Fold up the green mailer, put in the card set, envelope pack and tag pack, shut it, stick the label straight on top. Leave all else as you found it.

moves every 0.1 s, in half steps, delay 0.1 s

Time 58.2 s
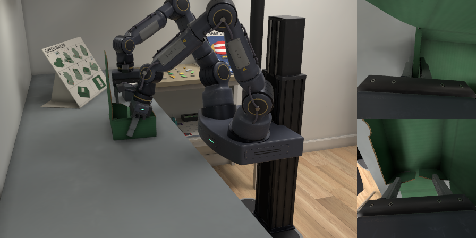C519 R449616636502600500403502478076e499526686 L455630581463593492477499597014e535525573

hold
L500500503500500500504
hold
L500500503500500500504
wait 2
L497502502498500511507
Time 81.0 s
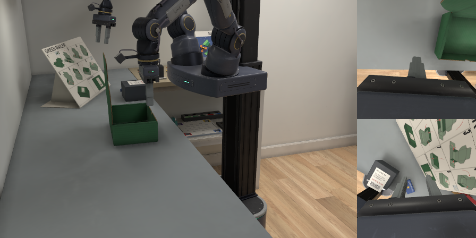C519 R406570737485598487415494552044e480473761 L478592548500600500477500597000e527496598

R470524607506472498500
R469522605506474498500
R472522606508474497500
R469522605508472497500e441528495
R467522602508472497500
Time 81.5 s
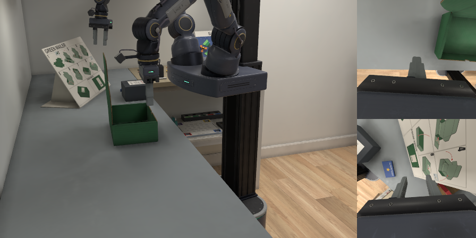C519 R398577765491599489404495529044e469477761 L478592549500600500477500597000e527496598

R460524599508474497500
R457524602506474498500
R452524595506474498500
R446522594508472497500
R441524593508472497500
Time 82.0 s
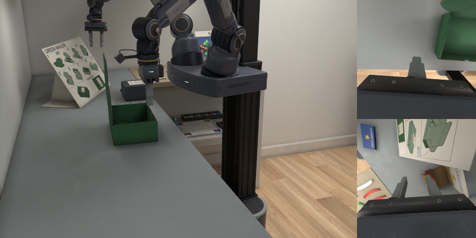C519 R387583791496600493400497505044e452489764 L478592549500600500477500597000e527496598

R440522589507474500500
R442520585507476500500
R444518581506476498500
R463512555504484499500
R485504523
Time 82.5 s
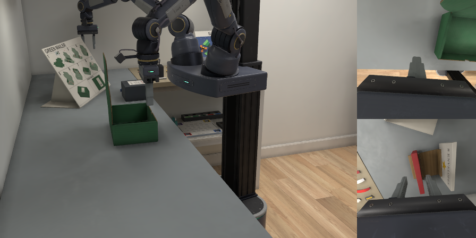C519 R371589815501600499402500480044e436513775 L478592549500600500477500597000e527496598

hold
R502494496501500502500
hold
hold
hold
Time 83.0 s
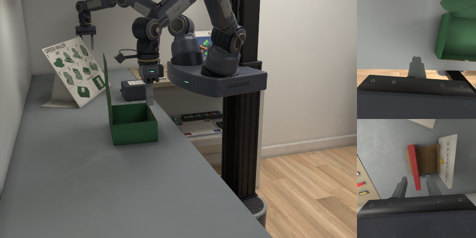C519 R369590818500600500403500478044e434517777 L478592549500600500477500597000e527496598

hold
R503496498 L504498499
hold
L504500499
R503498500
hold
R503512500500498500500
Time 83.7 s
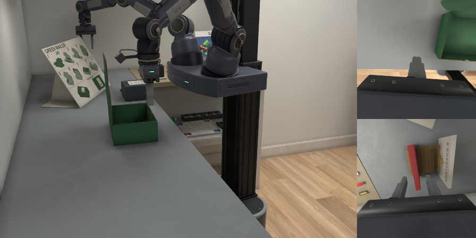C519 R369590817500600500403500478044e435517777 L478592549500600500477500597000e527496598

R507544500500492500500 L502498499
R510572500500490500500
R508582501500492500500
R506570501e486530498
R504542502500498500500
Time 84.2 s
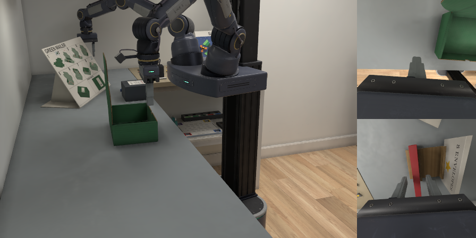C519 R370603817500600500404500472044e433521778 L478592548500600500477500597000e527496598

R503518500
hold
hold
R502498499501500502471
hold
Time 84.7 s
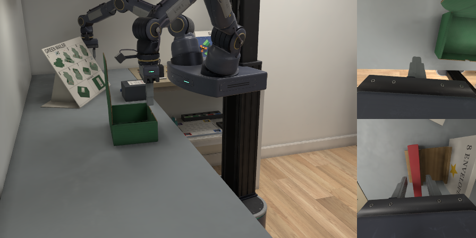C519 R370609818501600500404500471044e432524778 L478592548500600500477500597000e527496598

R503498500500500500500
R503498500
hold
hold
hold
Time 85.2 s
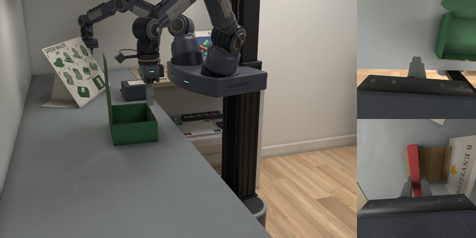C519 R370609818500600500404500471018e432523777 L478592548500600500477500597000e527496598

hold
R503450498
R510404493
R534396476500500503500
R565420454500500503500 L504500499
R581436441500500503500
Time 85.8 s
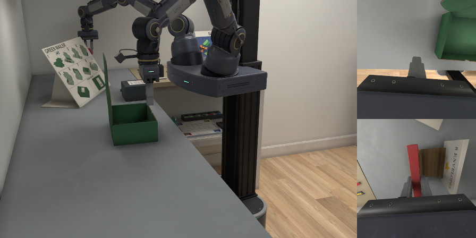C519 R373595816500600500404500471018e436512775 L478592548500600500477500597000e527496598

R584442436500502503500
R584446436500502503500
R585446437500500503500
R585446437497500502500
R584446438497500502500
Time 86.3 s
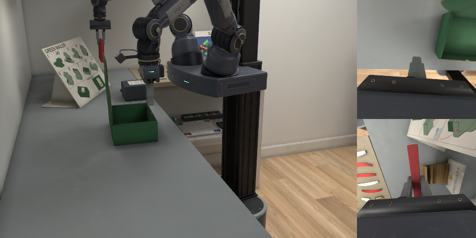C519 R394580799496600500404496472018e459485767 L479592548500600500477500597000e527496598

R581448435
R581450431500502503500
R573460419498502504500
R565472408
R550486401500500503500
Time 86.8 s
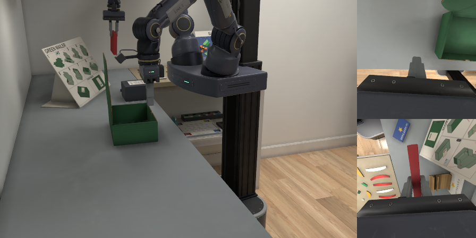C519 R415567780493600498404492473018e489473769 L479592548500600500477500597000e527496598

R540498391498500504500
R532506386498502504500
R528512387498502504500
R525514389
R524514388497500502500
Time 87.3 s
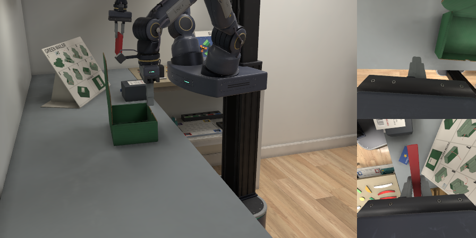C519 R425567752489599498404489474018e499473773 L479592548500600500477500597000e527496598

R524514388498500504500
R524514388498502504500
R524514388498502504500
R524516385498502504500
R525514389498500504500
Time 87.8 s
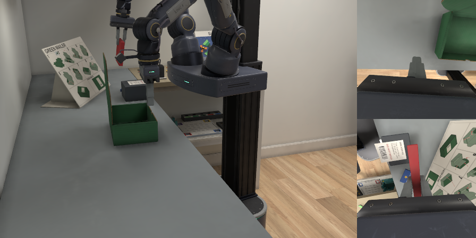C519 R431571721486599497404486474018e489473769 L479592548500600500477500597000e527496598

R523514391498500504500
R522514389496502505500
R524514388e457504418
R525514389497500502500
R524514388498500504500
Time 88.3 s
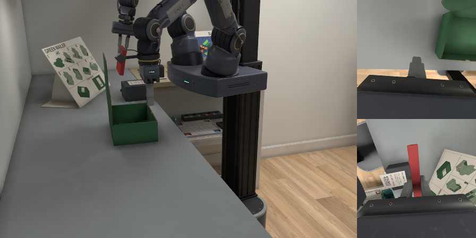C519 R438576688482598496405482475018e473474748 L479592548500600500477500597000e527496598

R524514388498502504500
R525514389498502504500
R523514391498500504500
R523514391498500504500
R523512391496500505500
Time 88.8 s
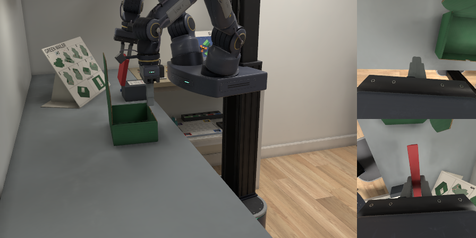C519 R443580661479598496405478476018e469478727 L479592548500600500477500597000e527496598

R523512391496500505500
R523514391498500504500
R523514391498502504500
R522514389498502504500
R522512389498500504500
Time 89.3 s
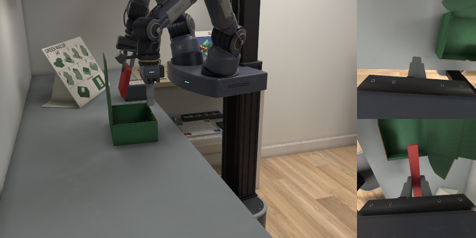C519 R449584631475597495406475477018e470488702 L479592548500600500477500597000e527496598

R524514388496500505500
R522512396496500505500
R515506438
R507500478
R500496503498500501500
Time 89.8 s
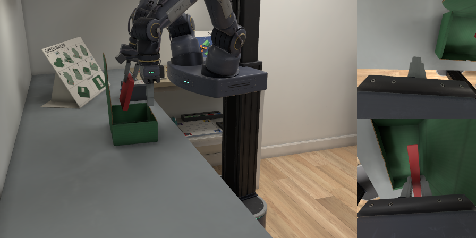C519 R455588604472596494407471478018e476503681 L479592548500600500477500597000e527496598

hold
hold
R501498502
R497508490498500504500
R493528466497498510500
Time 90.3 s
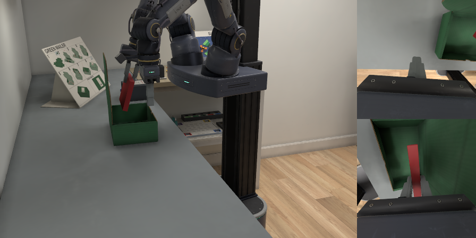C519 R454588604472596493407471478018e476503681 L479592548500600500477500597000e527496598

R489550456496498512500
R485564469497500510500
R484564484497500507500
R484558494
R489550498
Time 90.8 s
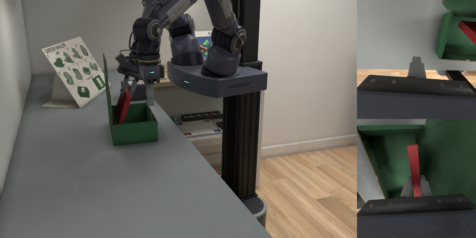C519 R451601596464593491410463478018e479515673 L479592548500600500477500597000e527496598

R493538500
R497524502
R500512503
R501506502500500500526
R502502503
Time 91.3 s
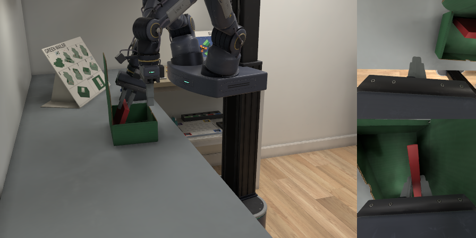C519 R449611595464593491410463478018e478521670 L479592548500600500477500597000e527496598

hold
hold
hold
hold
R507508503500500500533
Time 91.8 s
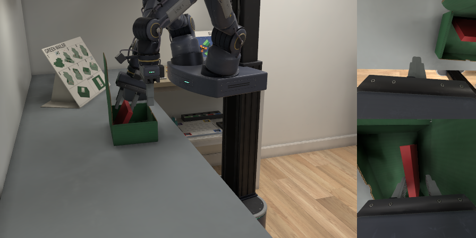C519 R449611595464593491410463478044e478521670 L479592548500600500477500597000e527496598

R517528507500500497500
R524546510501500494500
R521552509501500492500
R519554506501500492500
R516552506501500492500
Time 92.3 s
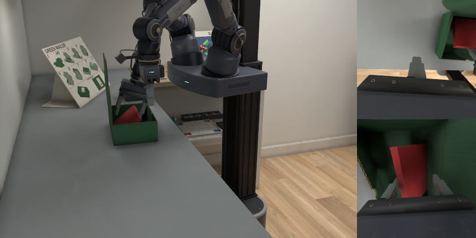C519 R453620596467594492408467478077e478525669 L479592548500600500477500597000e527496598

R516542506501500494500
R515522507500500497500
R511504505
hold
hold
